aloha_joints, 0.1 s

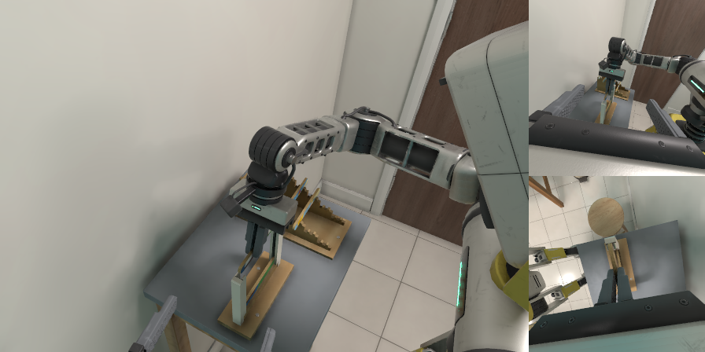R joints 79 25 -64 100 -93 97 -11, 433 -33 1047, 3 26 -97, 99 -11 0, 5. L joints 39 41 11 111 -61 92 -32, 380 201 1224, 12 -97 -23, -99 -11 -8, 110. Torso joints 433. Base. Camera 259 393 1685, 25 -67 -70, -92 -38 3
[0.681, 0.711, 0.184, 1.938, -1.062, 1.611, -0.552, 1.00, 1.377, 0.445, -1.123, 1.752, -1.630, 1.701, -0.197, 0.04, 0.433, 0.000, 0.000, 0.000]

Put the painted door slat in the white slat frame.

[0.681, 0.711, 0.184, 1.937, -1.062, 1.611, -0.552, 1.00, 1.347, 0.454, -1.140, 1.759, -1.657, 1.674, -0.208, 0.00, 0.433, 0.000, 0.000, 0.000]
